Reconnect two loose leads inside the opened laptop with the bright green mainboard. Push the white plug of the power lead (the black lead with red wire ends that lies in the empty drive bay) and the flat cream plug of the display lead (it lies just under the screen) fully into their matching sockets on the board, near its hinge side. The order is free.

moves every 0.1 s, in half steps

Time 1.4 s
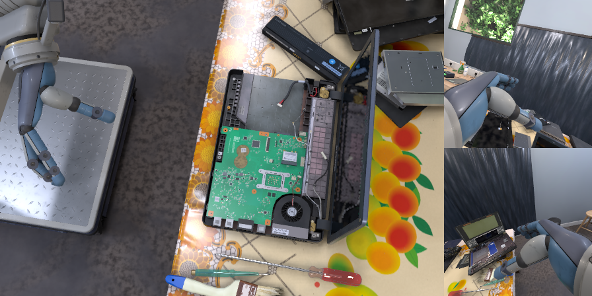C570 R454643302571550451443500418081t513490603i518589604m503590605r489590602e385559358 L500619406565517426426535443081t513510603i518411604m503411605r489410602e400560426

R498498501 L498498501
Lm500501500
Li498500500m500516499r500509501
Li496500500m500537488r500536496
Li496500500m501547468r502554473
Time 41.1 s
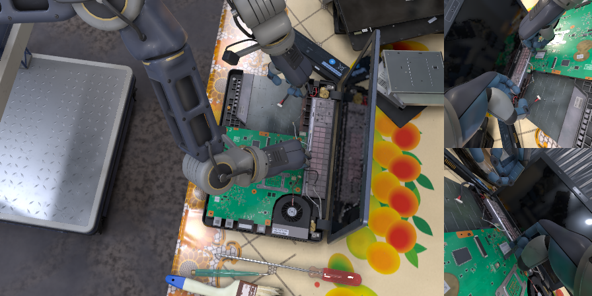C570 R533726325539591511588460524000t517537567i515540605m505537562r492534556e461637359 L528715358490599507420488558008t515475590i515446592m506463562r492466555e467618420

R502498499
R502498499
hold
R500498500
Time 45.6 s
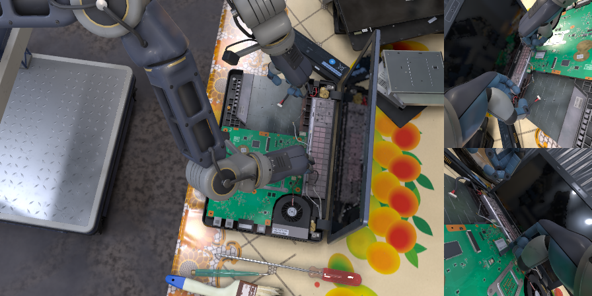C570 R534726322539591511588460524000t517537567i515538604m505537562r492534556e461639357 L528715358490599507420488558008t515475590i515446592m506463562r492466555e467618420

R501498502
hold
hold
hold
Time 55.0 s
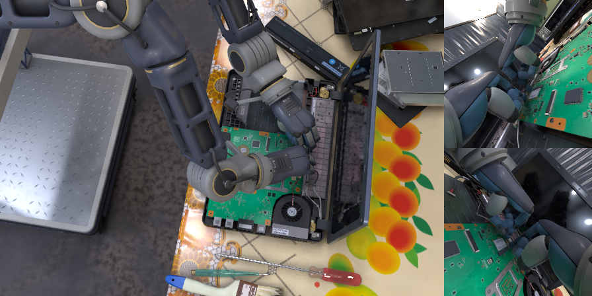C570 R535726322539591511588460524000t517537567i515538604m505537562r492534556e461639357 L537726329534580450456560567000t518463568i515461604m505463562r491466556e472658424

hold
L496500500
L497498502
L499498505
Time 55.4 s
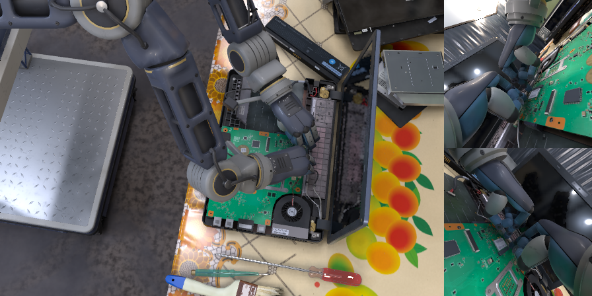C570 R535726322539591511588460524000t517537567i515538604m505537562r492534556e461639357 L537726329533580450456560567000t518463568i515461604m505463562r491466556e472658425

L498498508
L498500508
Li500499500
L498500501
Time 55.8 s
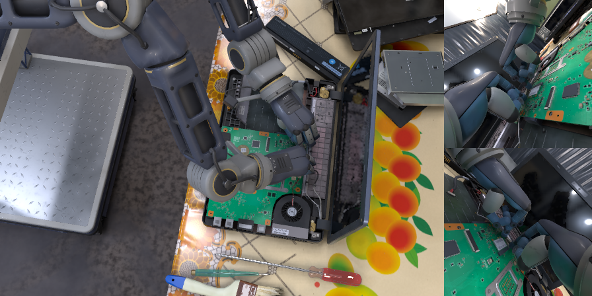C570 R535726322539591511588460524000t517537567i515538604m505537562r492534556e461639357 L537727330533580450456560567000t518463568i515462604m505463562r491466556e472658426

Li500499500
Li499498501
L498498497
Li500499501
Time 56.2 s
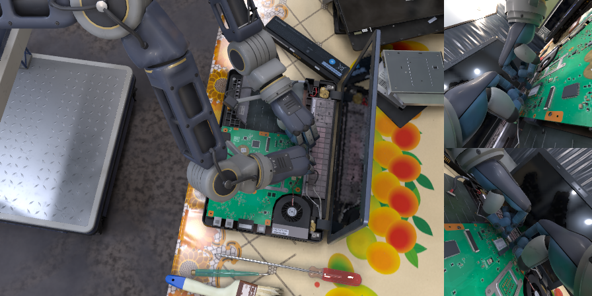C570 R535726322539591511588460524000t517537567i515538604m505537562r492534556e461639357 L537727329533580450456560567000t518463568i515461604m505463562r491466556e472658425

Li500499500
L496498498i500499500
hold
L498498497i500501500
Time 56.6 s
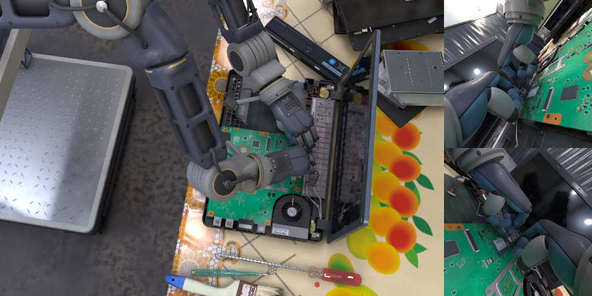C570 R535726322539591511588460524000t517537567i515538604m505537562r492534556e461639357 L536727329533580450456560567000t518463567i515460604m505463562r491466556e472658425

hold
Li500501500
Li500499500
Li500498501
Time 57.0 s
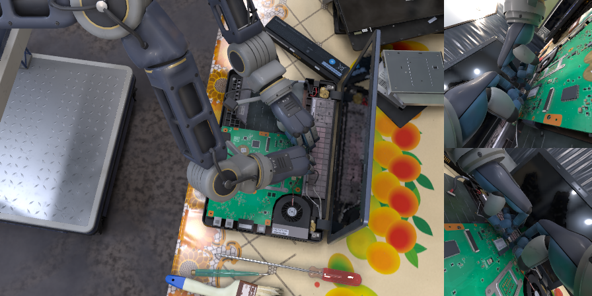C570 R535726322539591511588460524000t517537567i515538604m505537562r492534556e461639357 L537727329533580450456560567000t518463567i515462604m505463562r491466556e472658425

hold
hold
Li499497501
hold
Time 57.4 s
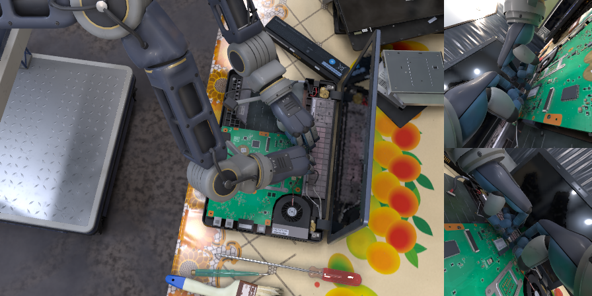C570 R535726322539591511588460524000t517537567i515538604m505537562r492534556e461639357 L537727329533580450456560567000t518463567i515461604m505463562r491466556e472658425

R496498500 Li499497501
Li499497501
hold
hold
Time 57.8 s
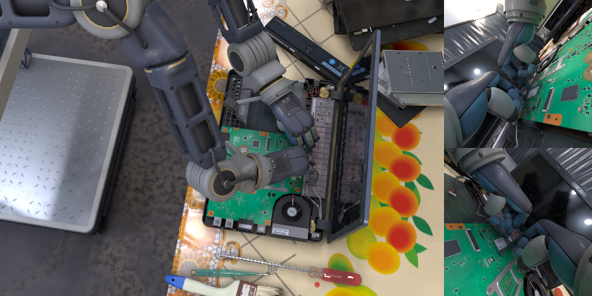C570 R534726322539591511588460524000t517537567i515538604m505537562r492534556e461639357 L536727329533580450456560567000t518463567i515461604m505463562r491466556e472658425

R498498501
Li499496501
hold
hold
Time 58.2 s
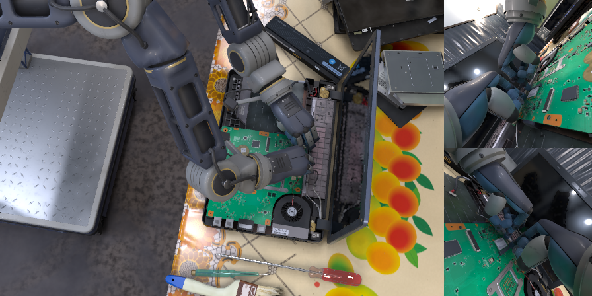C570 R534726322539591511588460524000t517537567i515538604m505537562r492534556e461639357 L536727329533580450456560567000t518463567i514460605m505463562r491466556e472658425

Li500498501
Li500499500
L498496501i500501500
L499494503i500501500
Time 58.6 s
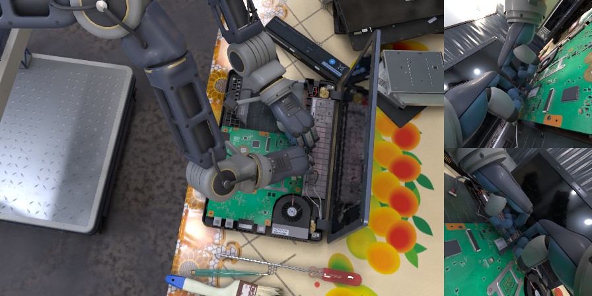C570 R534726322539591511588460524000t517537567i515538604m505537562r492534556e461639357 L537727329533580450456560567000t518463567i514459605m505463562r491466556e472658424

L499492503
L498490501
L496492498
L496494493
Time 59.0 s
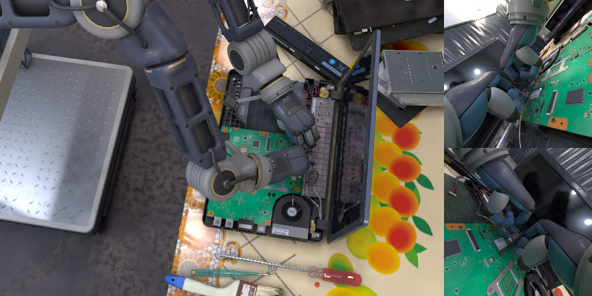C570 R534726322539591511588460524000t517537567i515538604m505537562r492534556e461639357 L536726329533580450456560567000t518463567i515460604m505463562r491466556e473657425

L497496490
L499498494
hold
L498500501
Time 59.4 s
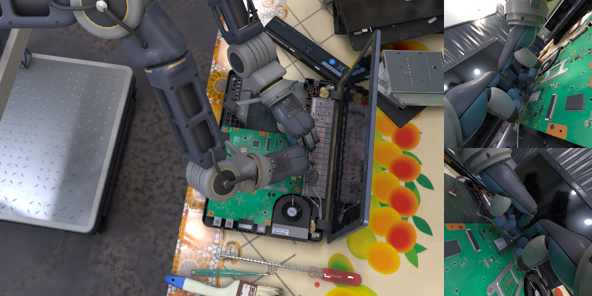C570 R534726322539591511588460524000t517537567i515538604m505537562r492534556e461639357 L536726328533580450456560567000t518463567i515460604m505463562r491466556e472657424

L498500501
L498500501
hold
hold
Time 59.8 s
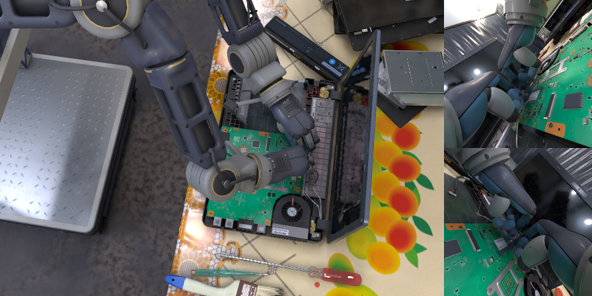C570 R534726322539591511588460524000t517537567i515538604m505537562r492534556e461639357 L536726328533580450456560567000t518463567i515460604m505463562r491466556e472658424

hold
hold
R496498500 L497498499
R496496500
